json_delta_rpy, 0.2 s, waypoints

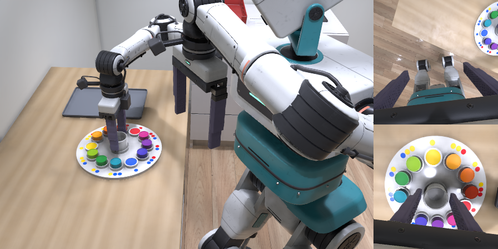R 367 -372 46, 0 0 -100, -64 -77 0, 66. L 304 -30 302, 0 0 -100, 0 -100 0, 128. Base. Camera 660 530 790, -41 -69 -59, -87 50 2

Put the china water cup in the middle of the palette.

{"right": {"position": {"x": 0.0, "y": 0.0, "z": 6.0}, "rotation": {"roll": 0.0, "pitch": -0.2, "yaw": 0.8}}, "left": {"position": {"x": -0.5, "y": -0.1, "z": -0.2}}, "base": {"forward": -0.2, "left": 0.0, "turn_left": 0.0}}
